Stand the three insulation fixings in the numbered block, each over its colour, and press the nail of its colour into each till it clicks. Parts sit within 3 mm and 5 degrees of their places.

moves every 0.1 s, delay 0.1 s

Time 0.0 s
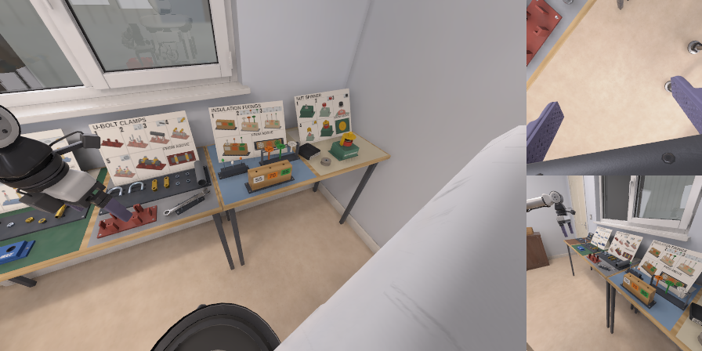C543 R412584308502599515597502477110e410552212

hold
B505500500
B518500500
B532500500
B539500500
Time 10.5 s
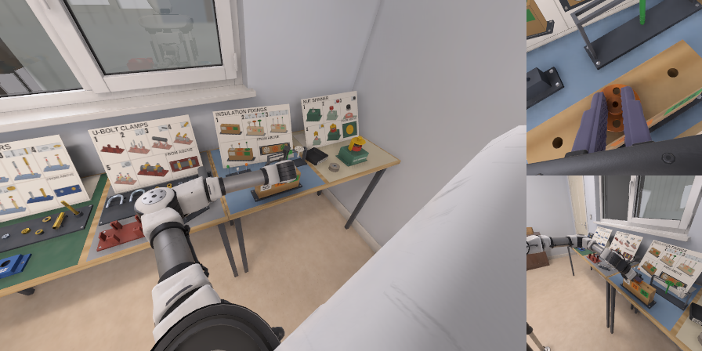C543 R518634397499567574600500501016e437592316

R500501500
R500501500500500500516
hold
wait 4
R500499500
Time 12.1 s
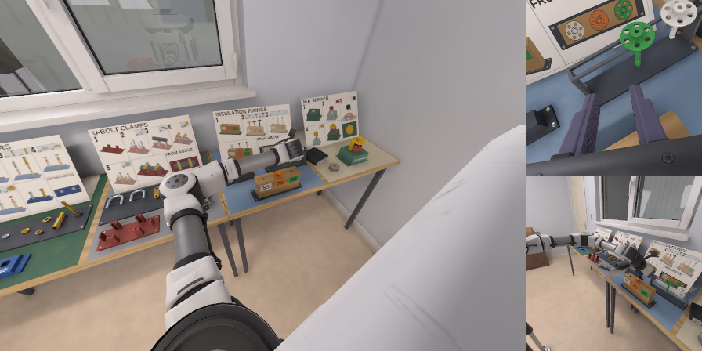C543 R526627420497568574600500504032e453587326

R518502548501499500500
R516502544501498500500
R512502535
R509501524
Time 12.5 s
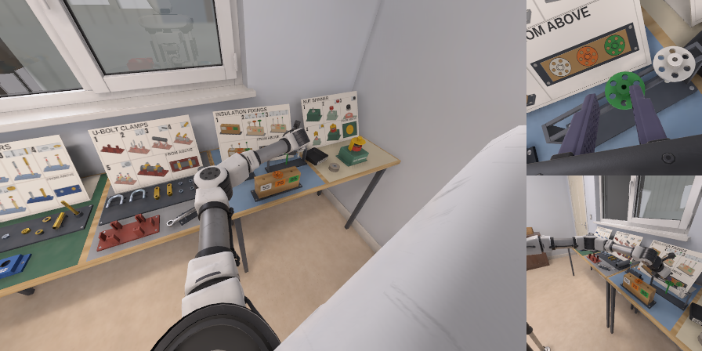C543 R533628438495567574600500507032e471587332

R504501512
hold
hold
hold
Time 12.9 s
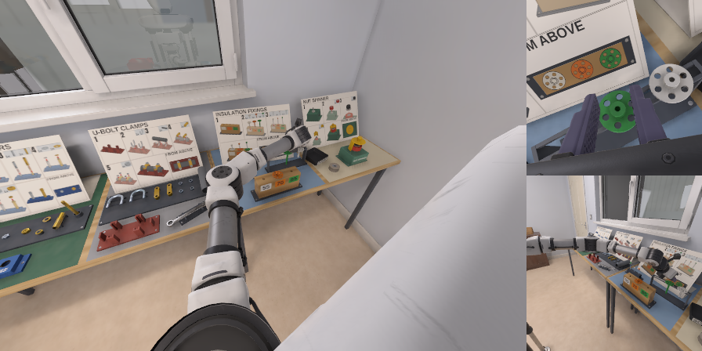C543 R534628441495567574600500507032e474588332

R499507501
R499514502
R499516502
R500512501
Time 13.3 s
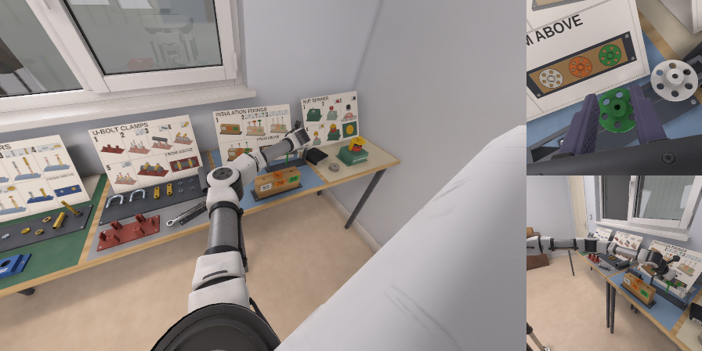C543 R534632442495567574600500507032e475590332

R500506500
hold
R500500500
R500500500500500500468
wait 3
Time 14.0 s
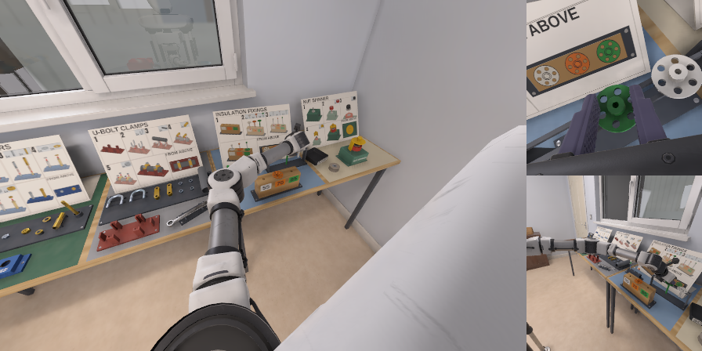C543 R534634442495567574600500507032e475591332

hold
hold
hold
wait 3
R500489500
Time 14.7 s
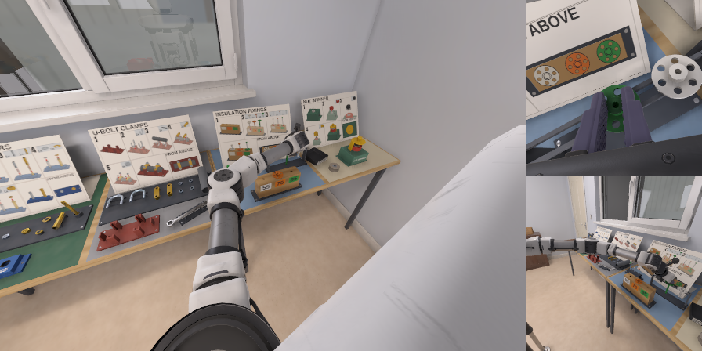C543 R534634442495567574600500507016e475591332

R500476500
R500460500
R500452500
R500446498
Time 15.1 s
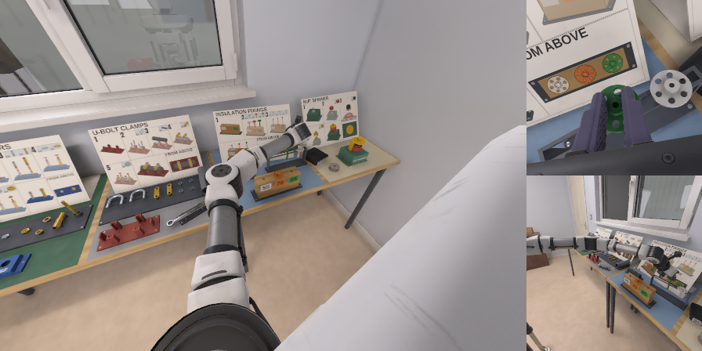C543 R534620442495567574600500507016e474584333

R500449491
R500466474500498500500
R501486456500497500500
R500499446500497500500
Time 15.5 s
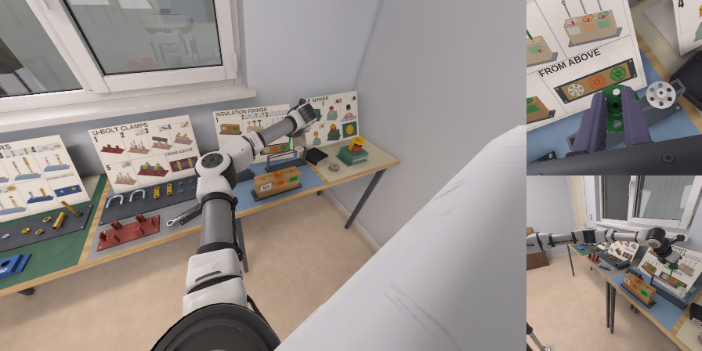C543 R534605431494567574600500508016e468576331

R500502445499497500500
R500504448499497500500e477497492
R501504454e484496494
R501506466499498501500
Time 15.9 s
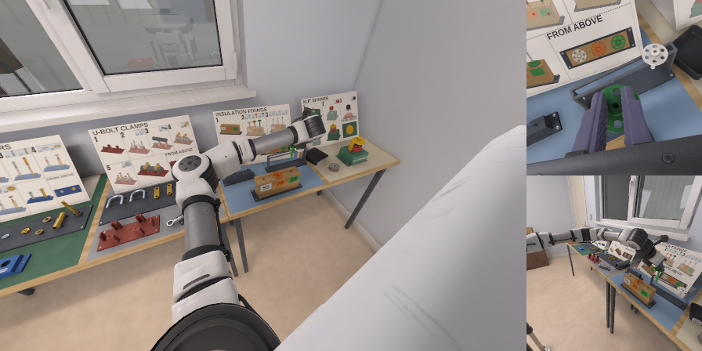C543 R534606410492566574599500512016e458575328

R500509479
R500512489500499500500
R500513495
R500508498
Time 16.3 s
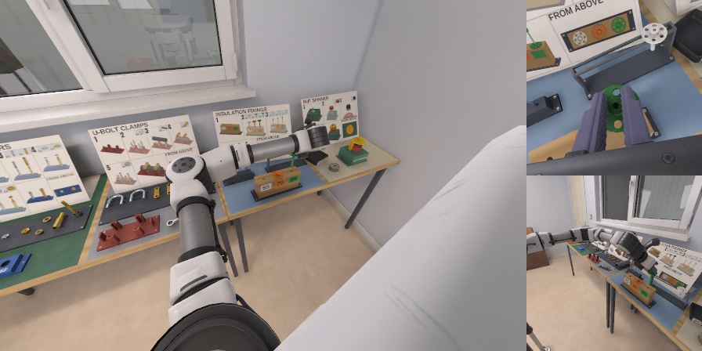C543 R534610404490566574599500513016e456577327

hold
hold
hold
R500505500498500499500
R500509500
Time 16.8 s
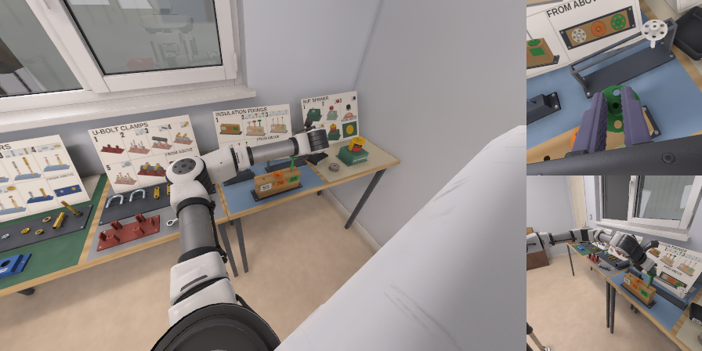C543 R534611404490567573599500513016e456577327

R500513501498500499500
R500517500
R500526500
R500535500
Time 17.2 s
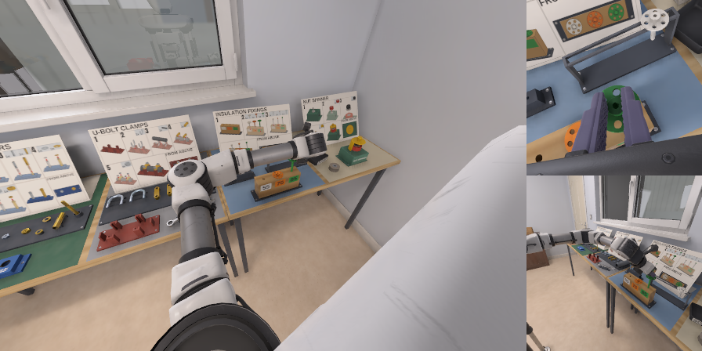C543 R534618404491569572599499513016e456581327

R500538500
R500535500
R500526499
R500516499
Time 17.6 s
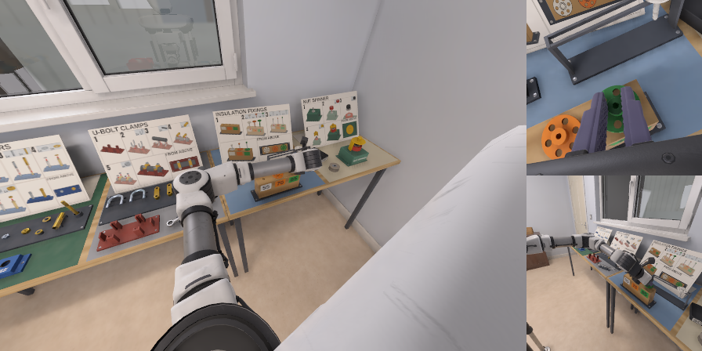C543 R534632404491569572599499513016e456588327

R500507500
R500502500
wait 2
R500501500500500500516
hold
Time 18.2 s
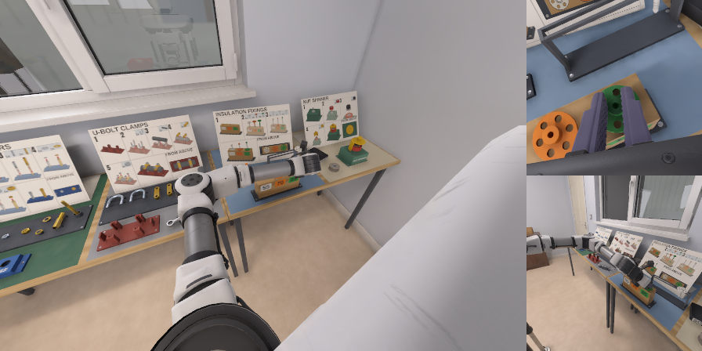C543 R534634404491568572599499513016e456589327

hold
R500501500
hold
hold
R500494501
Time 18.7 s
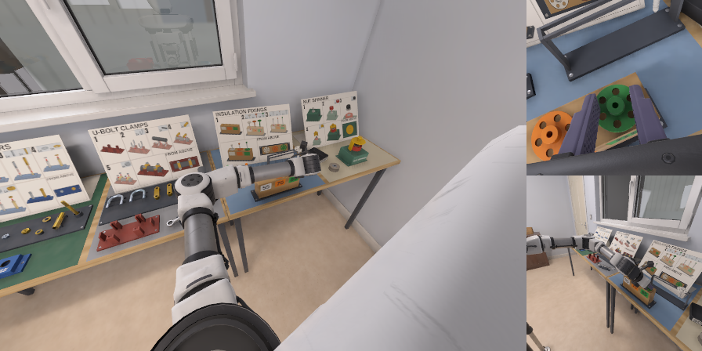C543 R534634404491568572599499513032e456589327

R500483501
R504478510500502500500
R510482526500506500500
R515491540500510500500
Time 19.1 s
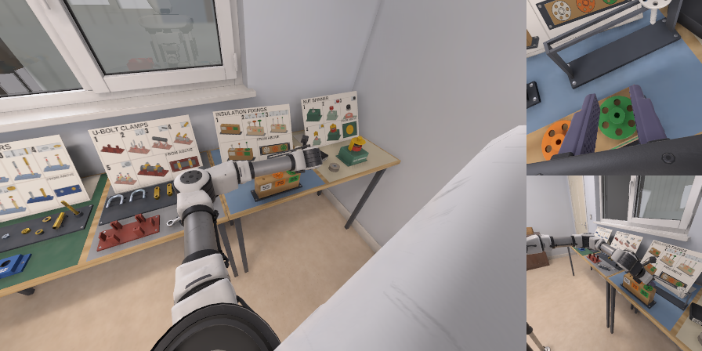C543 R536627409493568573600499510032e458586328

R519497547501512500500
R520501550501513500500
R520502551501513500500
R519502550501512500500
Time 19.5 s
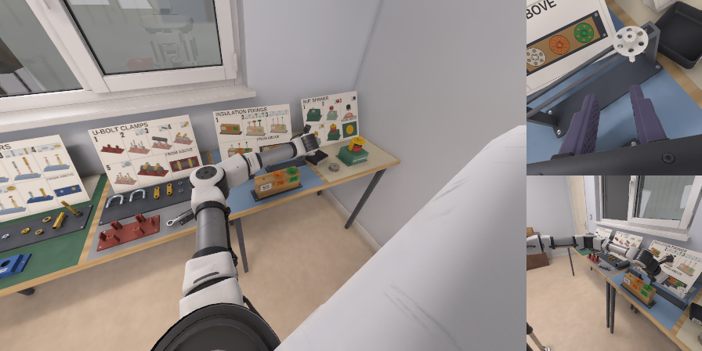C543 R544627429506568573600500492032e469586331

R519502547502512500500
R516502539502510500500
R511502529501508500500
R507501517
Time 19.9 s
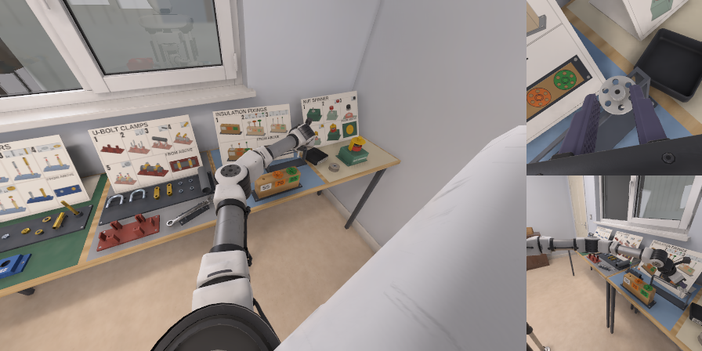C543 R550628445516568572598500479032e483587333

R503500507501502500500
hold
hold
R500501500
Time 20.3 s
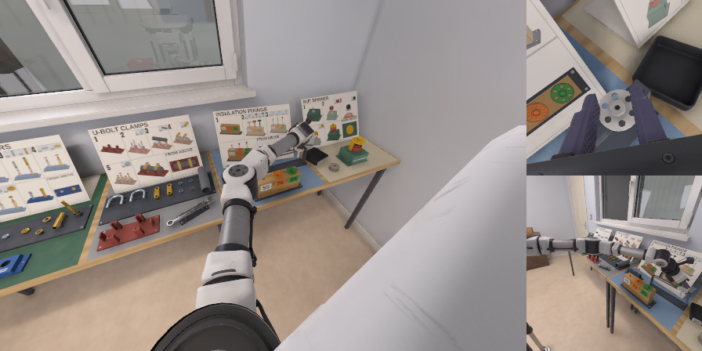C543 R551628447517567572597500477032e485587334

hold
hold
R501500500
hold
hold
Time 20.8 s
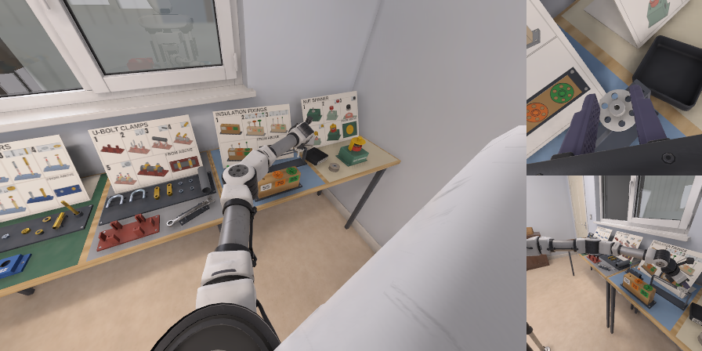C543 R551628447517567572597500477032e485588334

hold
R499508502
R498514504
R499516503
R500511501
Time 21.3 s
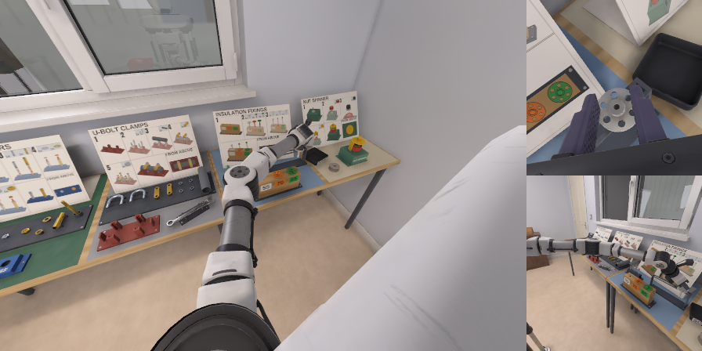C543 R551631448517567572597500477032e487590333

R500507500
hold
hold
R500499500500500500468
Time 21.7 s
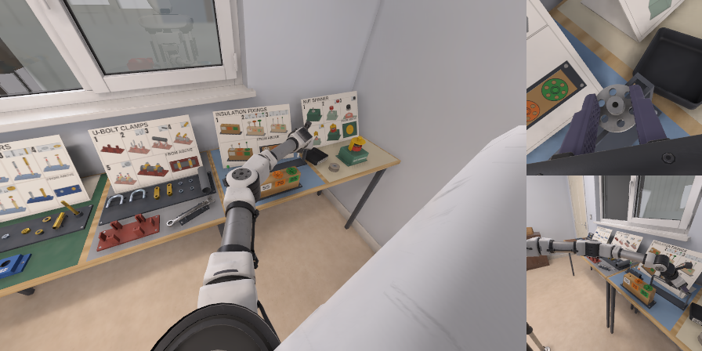C543 R551634448517567572597500477032e487591333

hold
hold
hold
hold
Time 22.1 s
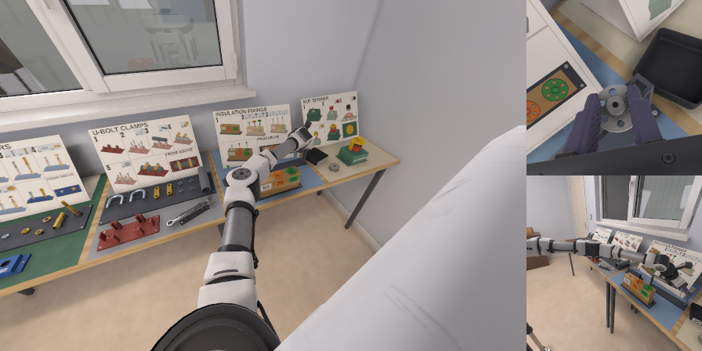C543 R551634448517567572597500477017e487590333

hold
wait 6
R499489500
R499476500
R500462500
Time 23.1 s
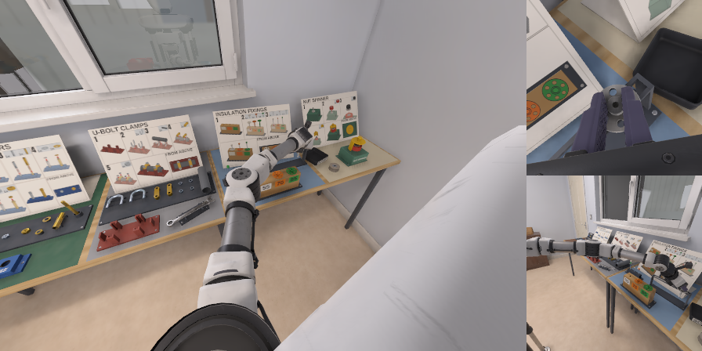C543 R551631448517567572597500477016e486588333

R499456498
R491459489499499500500
R481469478500497500500
R472484468500496500500
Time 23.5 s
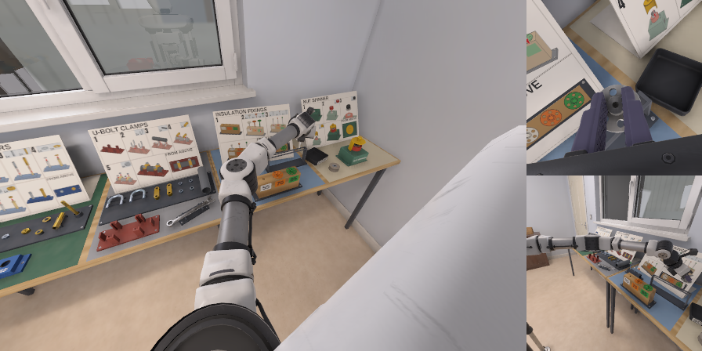C543 R548615445516567572598500478016e478580333

R467496462500495500500e447492489
R465502459499494500500
R465502458499494500500
R464502458499495500500
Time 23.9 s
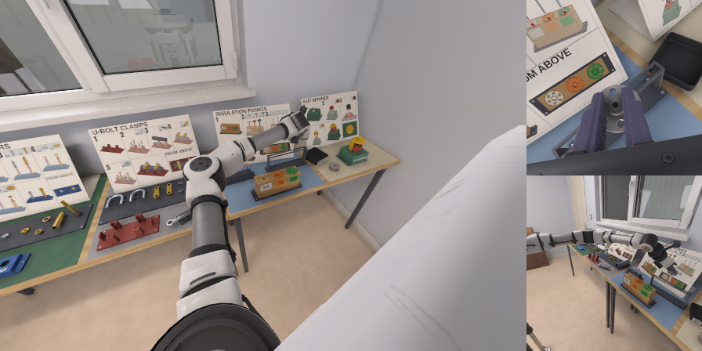C543 R535611429511567574599500485016e457577328

R464503458499495500500
R464503458499494500500
R465503458499494500500
R465503458499494500500
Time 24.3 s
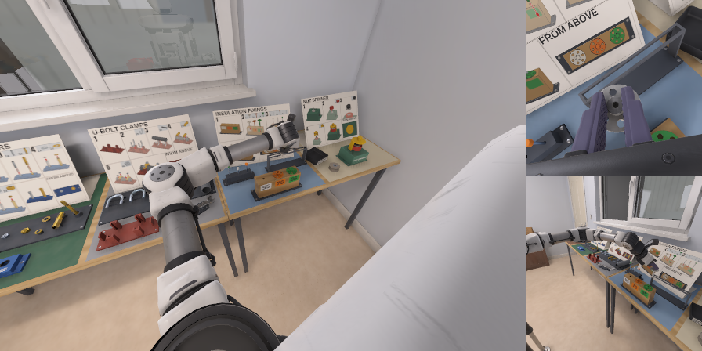C543 R520612412505567574600500493016e439577318

R465503459500494500500
R469502463500495500500
R474502469499496500500
R482505478499497500500
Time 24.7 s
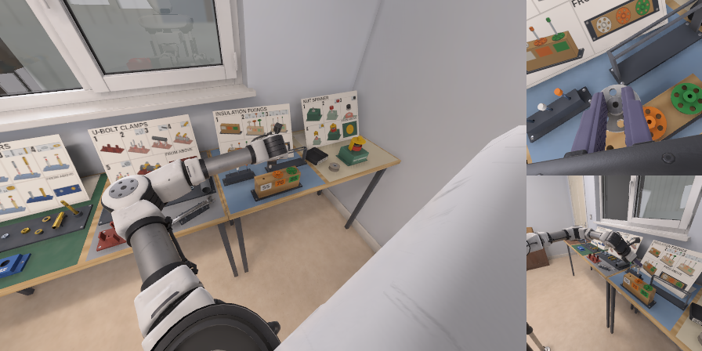C543 R506613396500567575600500500016e427578308

R488508487
R494511493500499500500
R497512496
hold
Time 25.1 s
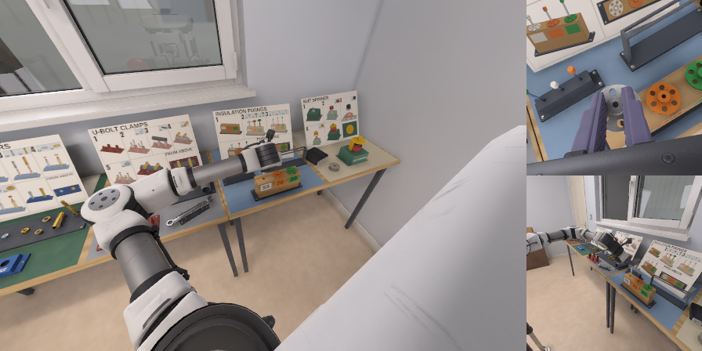C543 R502616391498567574600500502016e423580305

R499503500
hold
hold
R500505500e500500501
R500510500e499502501
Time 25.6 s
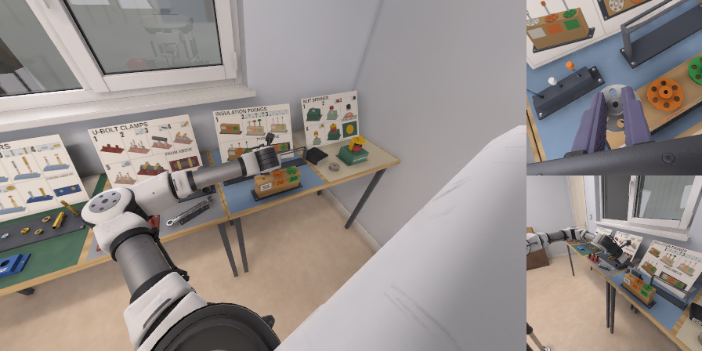C543 R502618391498567574600500503016e423581305

R500512500
R500512500
R500516500
R500522500
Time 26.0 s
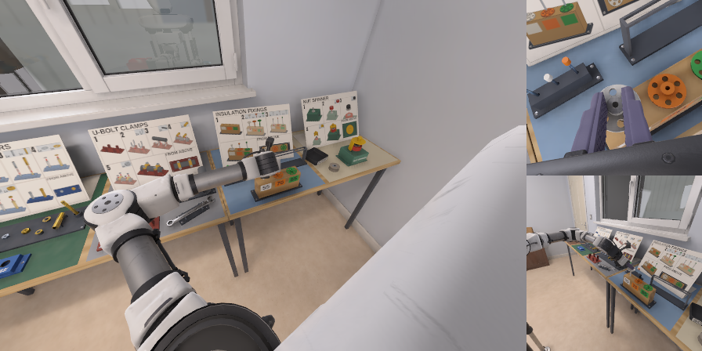C543 R502623391498567574600500503016e423584305

R500525500
R500525500
R500519500
R501513500
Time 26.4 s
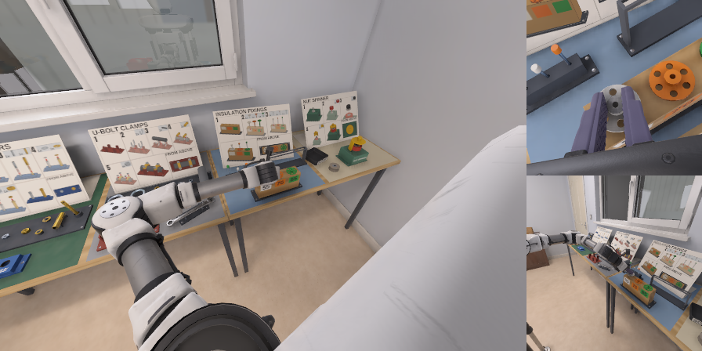C543 R502633391498567574600500503016e424590304

R500506499
hold
hold
hold
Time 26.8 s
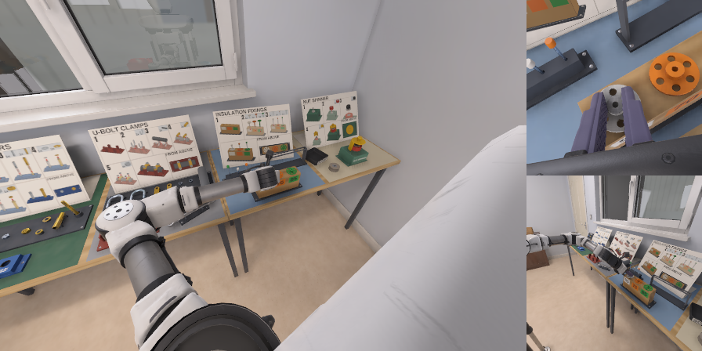C543 R502634391498566575600500502016e424590304

R500500500500500500500
hold
hold
hold
R500500500500500500516
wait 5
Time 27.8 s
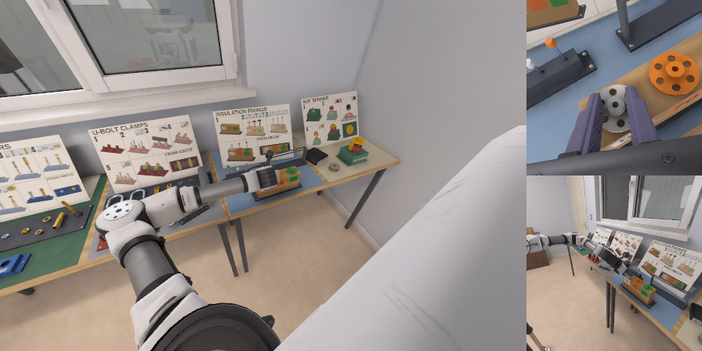C543 R502634391498567575600500503032e423590304

R499496501
R498486502499500500500
R490480508499499500496
R474485520498498500500
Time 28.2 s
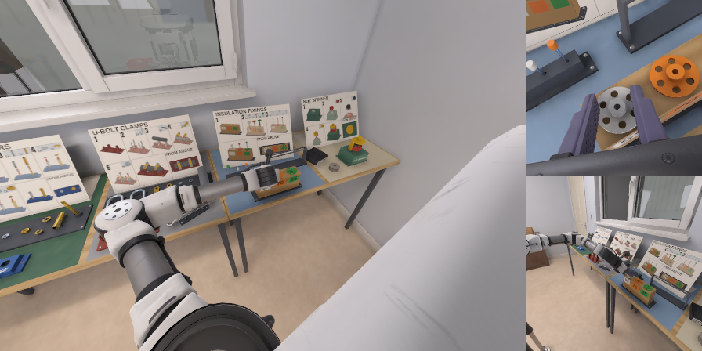C543 R501631392498567574600500503032e423588304

R460495530497497500500
R453500535497497499500
R453502535498497499500e496497495
R455503534498496500500e498495498
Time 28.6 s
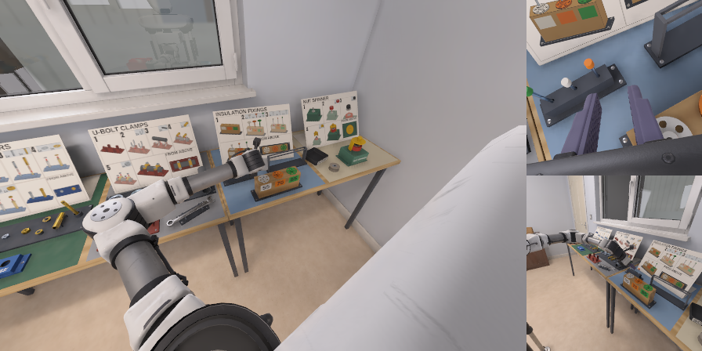C543 R485629404495570571600500507028e421586301

R460503530
R470503522499498500500
R481500514
R492500506
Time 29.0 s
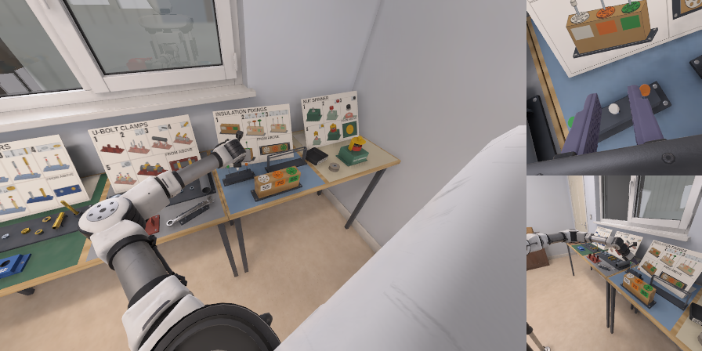C543 R470630415493571570599500510028e421585302

R498500502
hold
hold
R502511499
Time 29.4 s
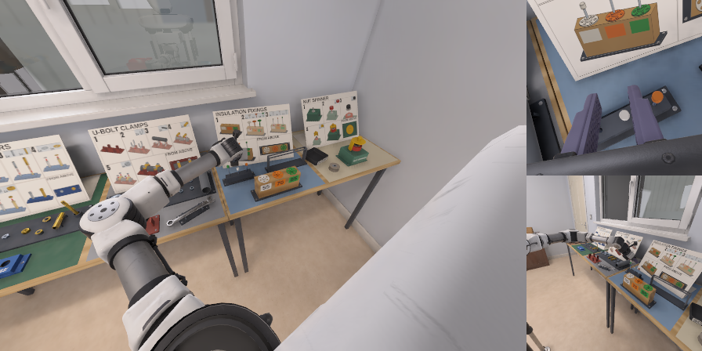C543 R469630416493571570599500510028e421585302

R503523498
R503532498
R501532499
R500525499
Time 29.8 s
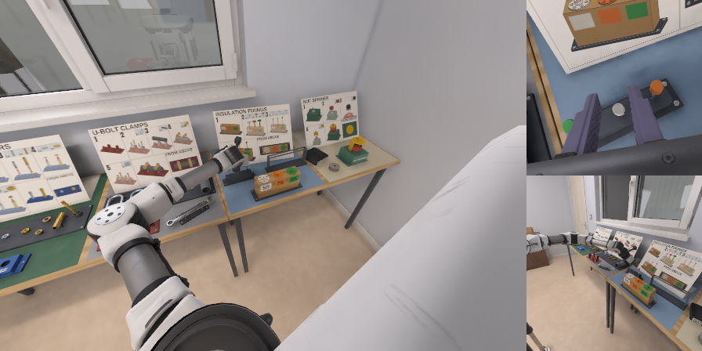C543 R470641416493571570599500511028e422592302

R500517500
R500508500
hold
hold
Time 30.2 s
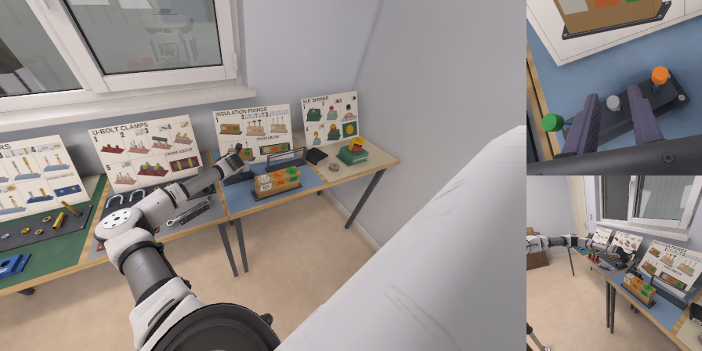C543 R470645416493571570599500511028e422595302

R500500500499500500472
hold
hold
hold
hold
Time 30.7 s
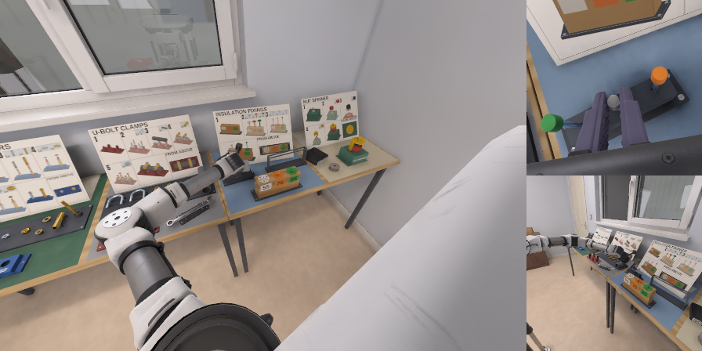C543 R470645416493572569599500510012e422594302

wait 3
R500489500
R500477500e499484502
R499463500
R501454500
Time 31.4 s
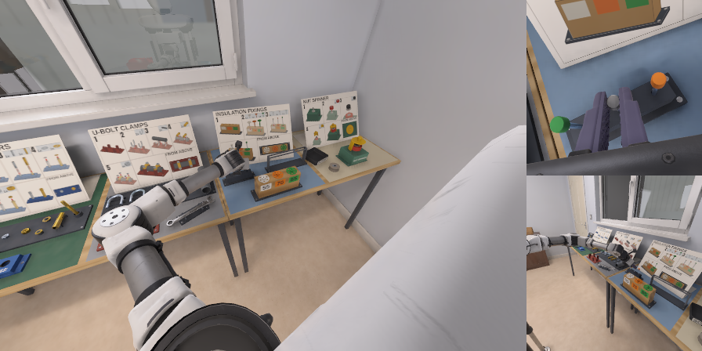C543 R470639416493572569599500511012e421589302

R504450497
R510452493
R521462484
R532474476500501500500
